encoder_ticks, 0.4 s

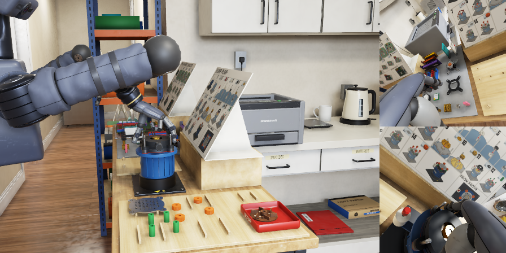R joints 109 25 -106 121 68 -90 117, 473 -65 158, 0 1 -100, 94 -35 -1, 96, tips 15 -15 122, 22 111 122, 3 110 125, -15 111 121, -21 39 59. L joints 66 71 -42 126 70 -91 47, 471 305 240, 0 0 -100, -100 0 0, 96, tips 15 12 123, 21 -106 124, 4 -106 125, -13 -107 122, -28 -104 102. Torso joints 636. Base. Camera -62 -1149 446, 52 83 -20, 85 -53 -1
3293,2327,837,3424,2820,1024,3384,96,15,-15,122,22,111,122,3,110,125,-15,111,121,-21,39,59,2798,2857,1576,3481,2847,1014,2580,96,15,12,123,21,-106,124,4,-106,125,-13,-107,122,-28,-104,102,636,0,0,2048

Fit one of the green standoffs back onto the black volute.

3307,2328,844,3423,2836,1022,3377,96,15,-14,122,22,111,121,3,110,125,-13,111,120,-21,39,59,2797,2858,1576,3481,2847,1015,2580,96,15,12,123,21,-106,124,4,-106,125,-13,-107,122,-28,-104,102,636,0,0,2048
